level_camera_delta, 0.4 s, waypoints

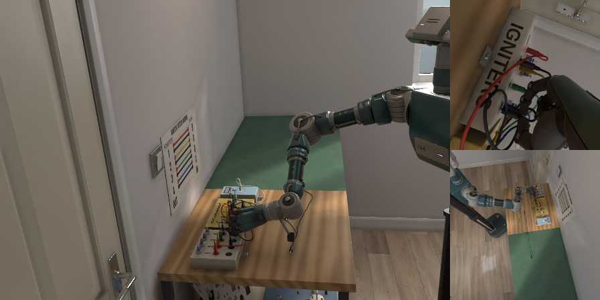R -38 772 1358, -65 36 67, -72 -2 -69, 0, tips 18 36 107, 24 53 109, 7 43 69, -10 41 61, -21 40 55. Base. Camera 851, -3 34 94, 100 8 0

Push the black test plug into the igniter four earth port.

R503518502500500499500t501512493i498489492m500500499r500500498l500501499 B500500500
